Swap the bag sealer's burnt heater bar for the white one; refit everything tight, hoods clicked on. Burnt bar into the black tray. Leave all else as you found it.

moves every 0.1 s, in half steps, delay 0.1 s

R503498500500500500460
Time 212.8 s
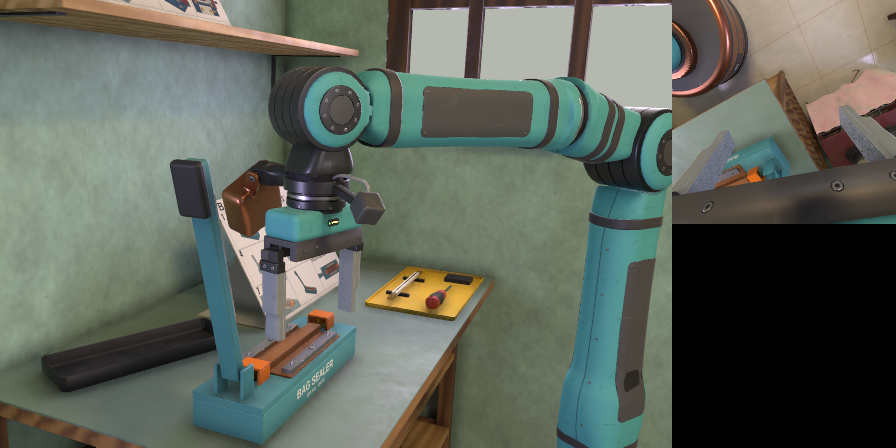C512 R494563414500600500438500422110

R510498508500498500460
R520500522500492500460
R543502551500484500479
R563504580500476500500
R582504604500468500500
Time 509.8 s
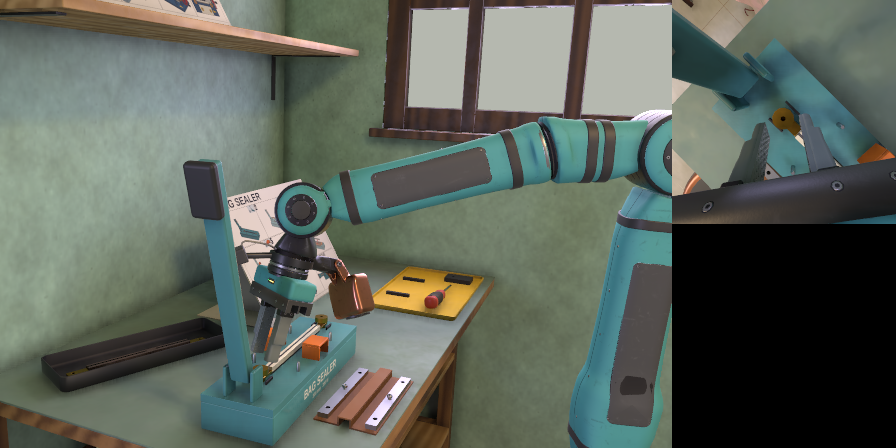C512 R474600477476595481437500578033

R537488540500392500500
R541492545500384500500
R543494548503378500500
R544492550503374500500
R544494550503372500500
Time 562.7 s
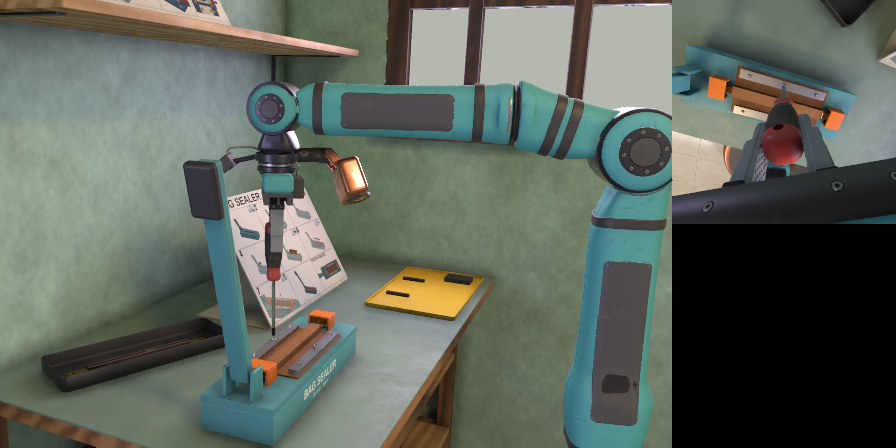C512 R475566508500600500478500597031

R501496502501368502500
R501496502503368500500
R501496502502366499500
R500498500502366499500
R500498500500366500500
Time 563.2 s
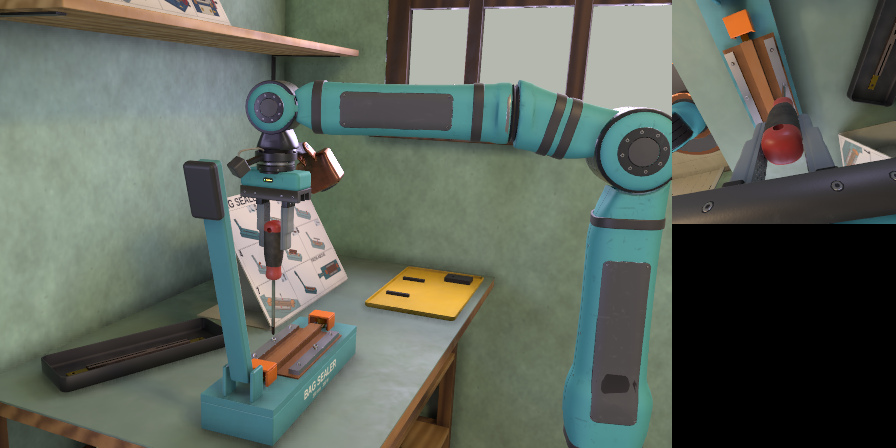C512 R474566508500600500410500543031

R500498500501368502500
R500498500501368502500
R502498499500368500500
R500496497500366500500
R500496497500366500500
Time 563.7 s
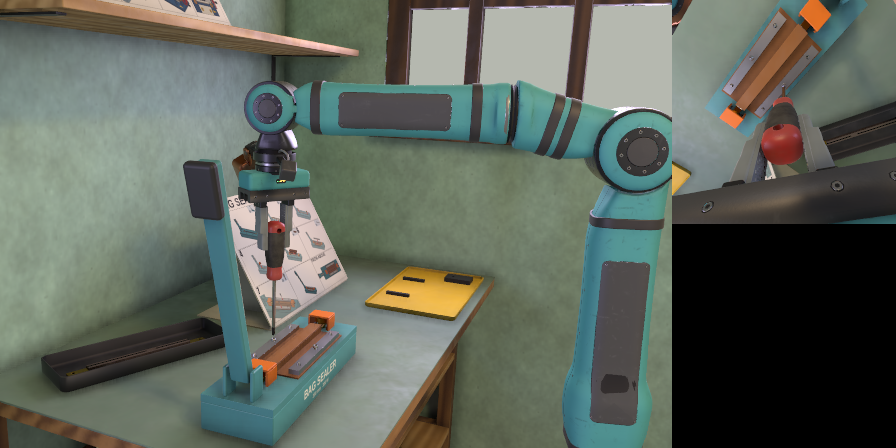C512 R474566508500600501416501445031

R500496497500366500500
R503498498500366500500
R503498498500366500500
R503498498500368500500
R503496498499368498500
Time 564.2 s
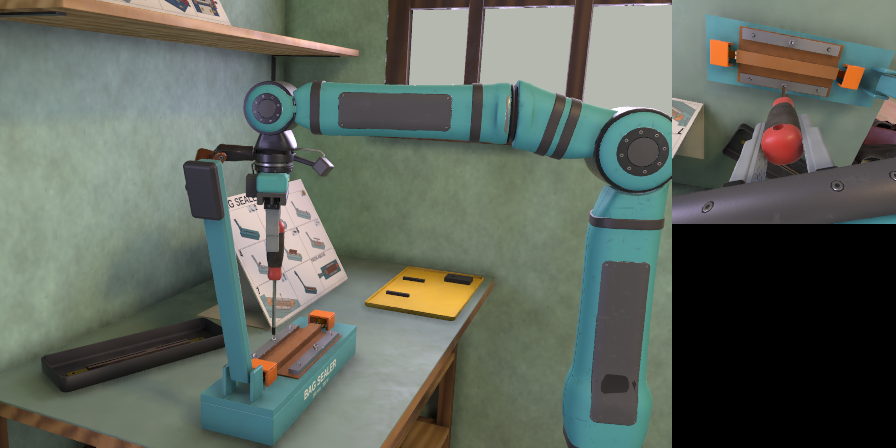C512 R474566508500600501514501401031

R503498498499368498500
R504498499499366498500
R506498498499366498500
R506496498500366500500
R504498499500372500500
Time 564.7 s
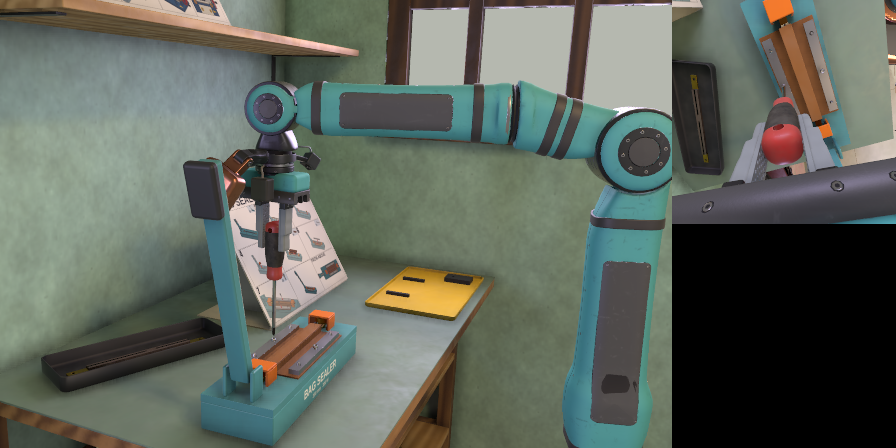C512 R474566507500600501592500460031

R504506499500408500500
R503516500499456498500
R503516500499528498500
R500508500500584500500
R500502500500622500500
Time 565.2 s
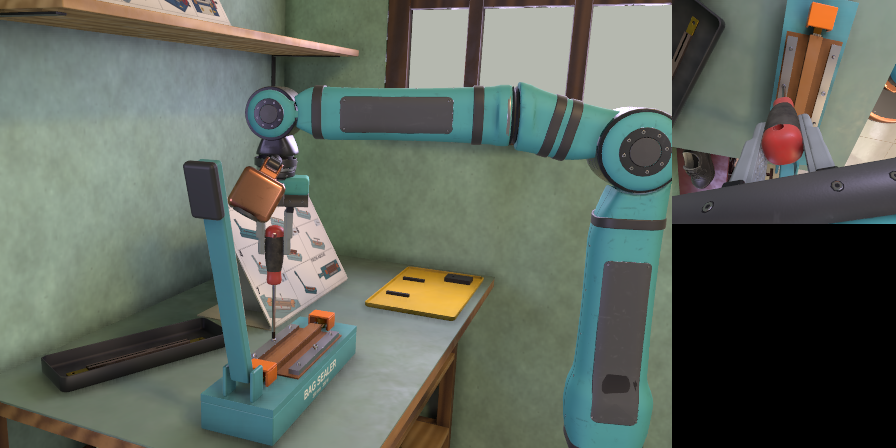C512 R474568507500600500600500498031

R500502500500634500500
R501502502500638500500
R501502502500638500500
R501502502500638500500
R502502503500636500500
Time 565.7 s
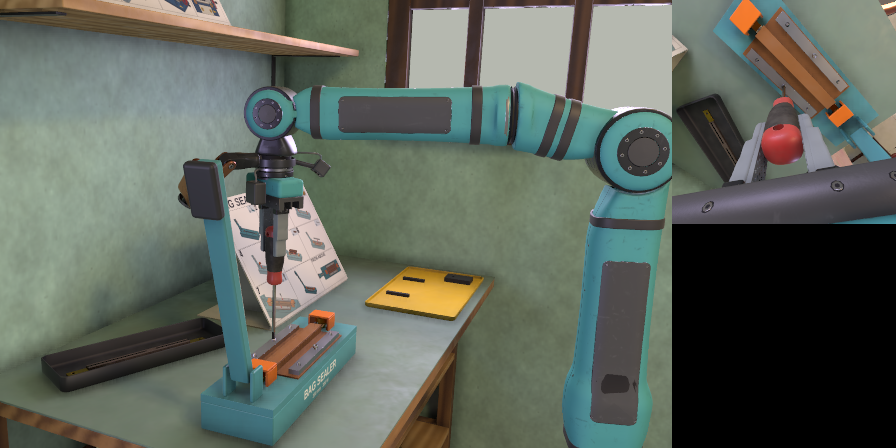C512 R474568508500600500551500414031

R504502502500636500500
R504502502500636500500
R503502500500638500500
R503502500500638500500
R503502500500638500500
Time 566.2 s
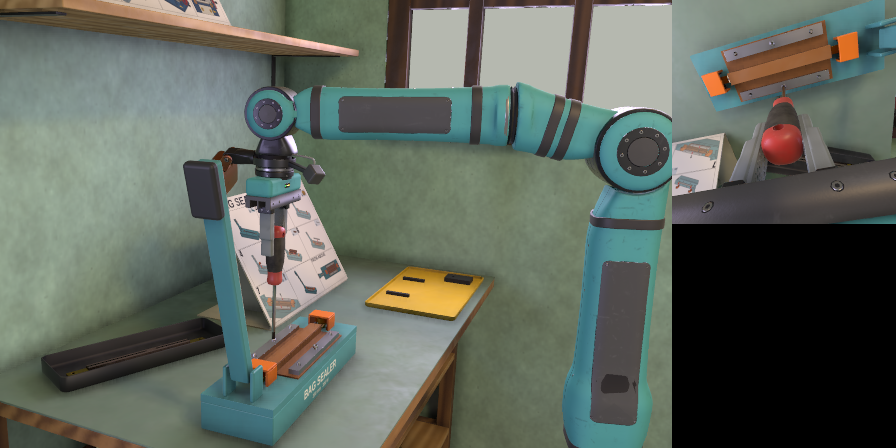C512 R474568508500600500452500412031

R504502502500636500500
R506502501498638501500
R504502499498638501500
R504502499500638500500
R503502498500636500500
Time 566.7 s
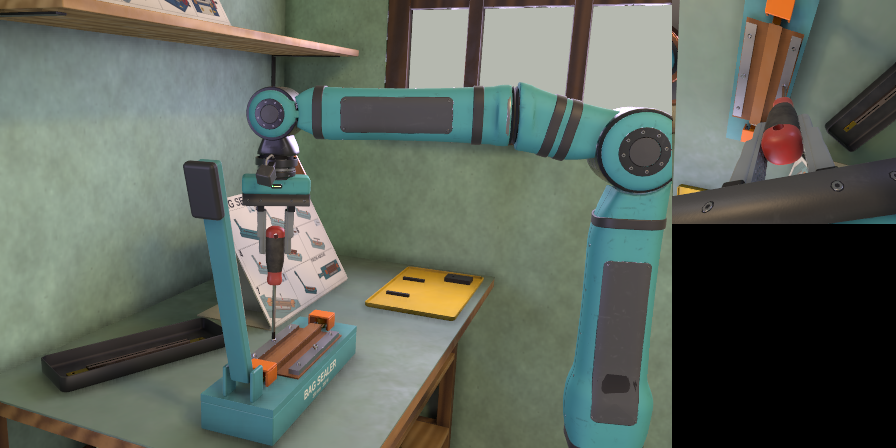C512 R474568509500600500400500497031

R503502498500636500500
R503502498498638501500
R503502498498638501500
R503502498498638501500
R503502498501634502500
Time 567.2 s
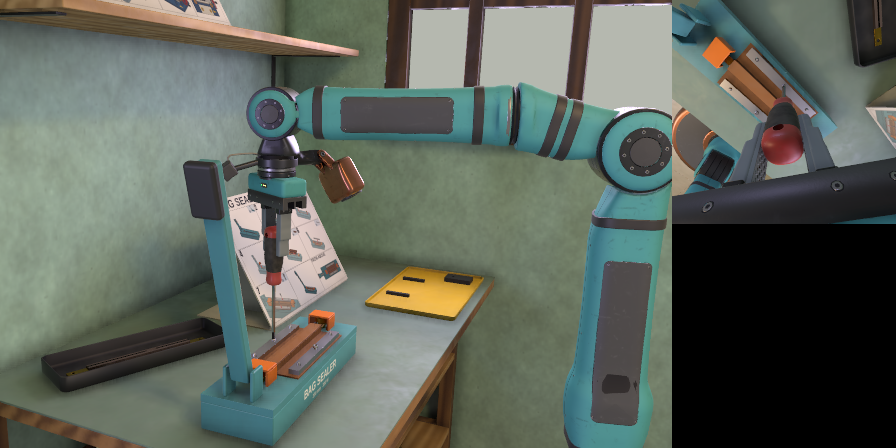C512 R475568508500600500447500585031

R503494498500594500500
R502482499500538500500
R501480502500468500500
R501482502501414502500
R502492503500380500500
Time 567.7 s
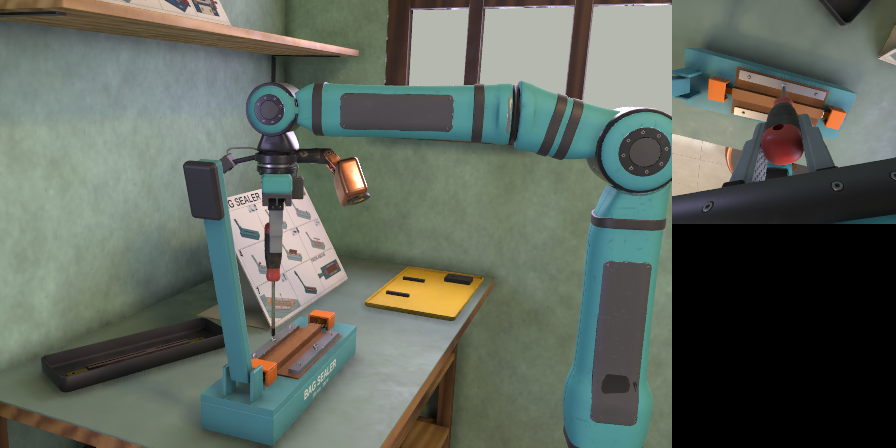C512 R475566508500600500481500598031

R501496502500370500500
R501498502500368500500
R501498502500368500500
R501498502501366502500
R500498500501366502500
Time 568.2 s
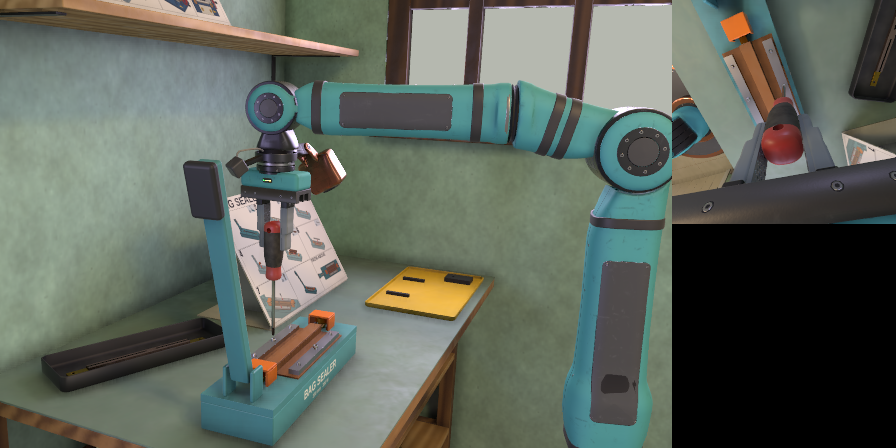C512 R474566509500600500407500538031

R500498500501366502500
R499496498500366500500
R499496498500366500500
R500496497500366500500
R503498498501368502500
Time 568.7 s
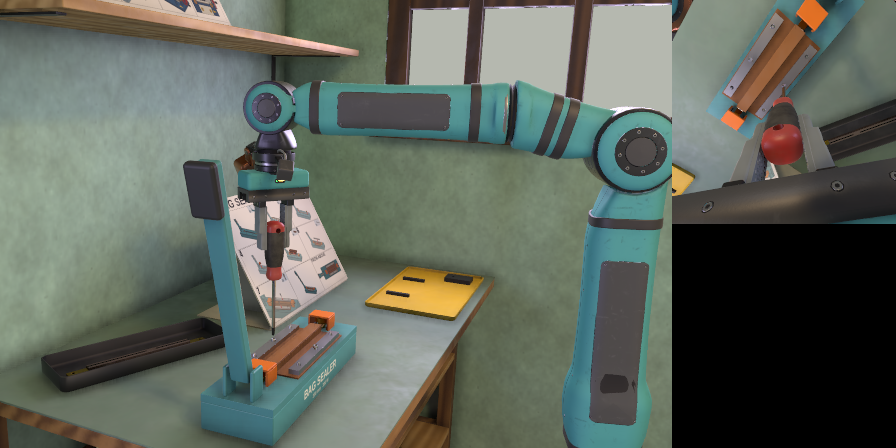C512 R474566508501600500420501440031

R503498498501368502500
R503498498500368500500
R500498497500366500500
R502498496499366498500
R503496498500366500500
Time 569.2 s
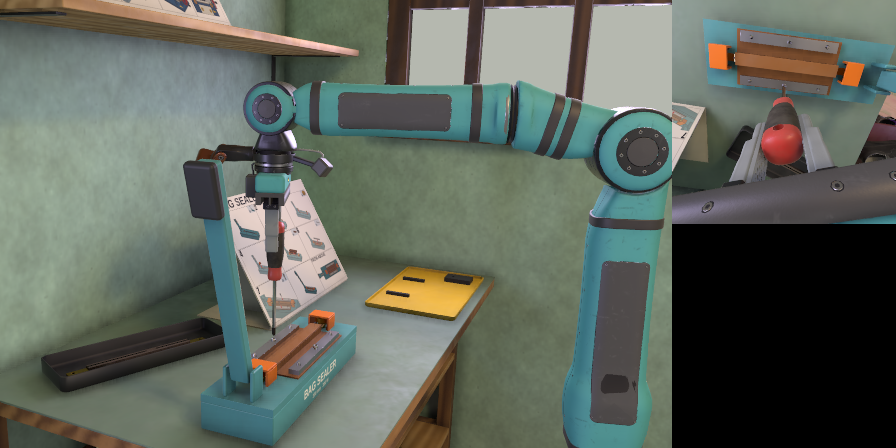C512 R474566508500600501509501400031

R504496499499366498500
R504496499500366500500
R504498499499368498500
R506498498499368498500
R506498498499368498500
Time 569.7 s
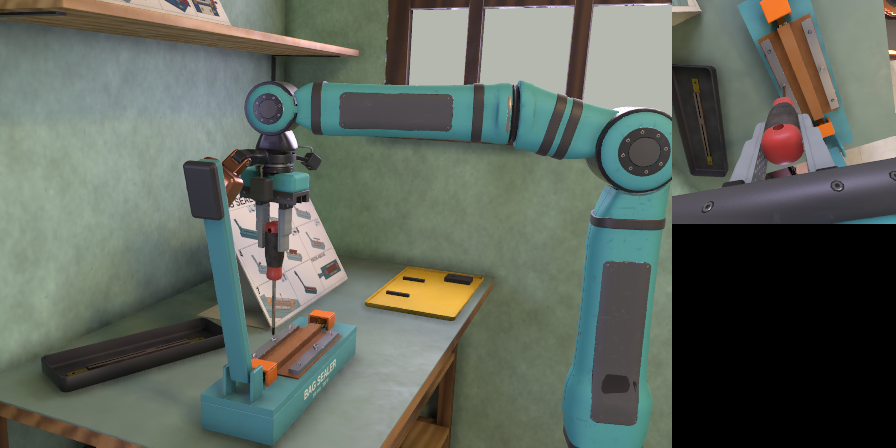C512 R474566507500600501590501456031

R504498499500398500500
R504496499500444500500
R503496500500482500500
hold
hold
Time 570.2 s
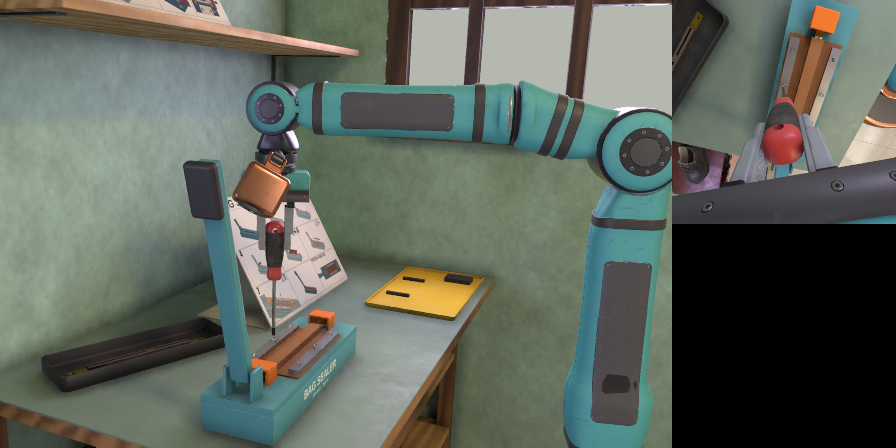C512 R474566507500600500599500510031

R503508500
R503516500500508500500
R503516500500546500500
R500506500500590500500
R500502500500622500500
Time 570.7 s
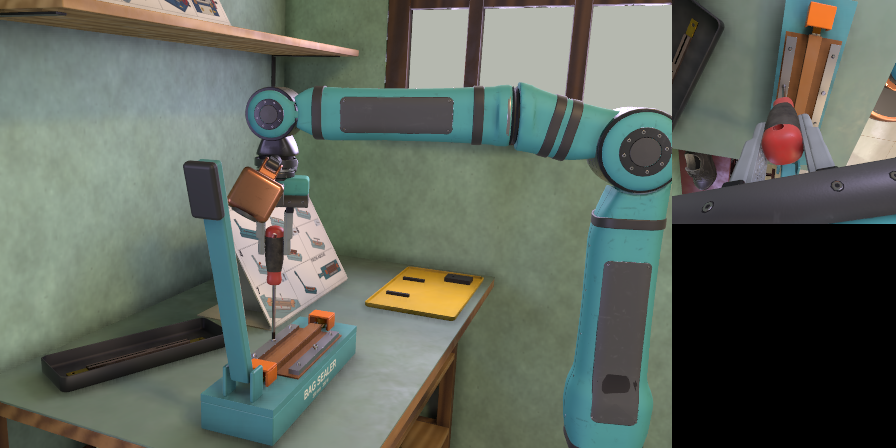C512 R474568507500600500600500496031

R500502500500634500500
R501502502500636500500
R501502502500636500500
R501502502500636500500
R501502502500636500500
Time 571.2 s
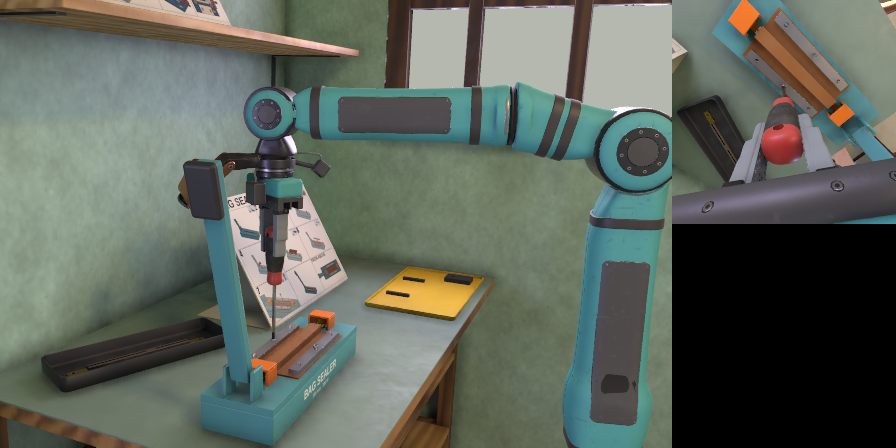C512 R474568508500600500550500413031

R504502502501638502500
R504502502500638500500
R504502502500636500500
R503502500500636500500
R503502500500636500500
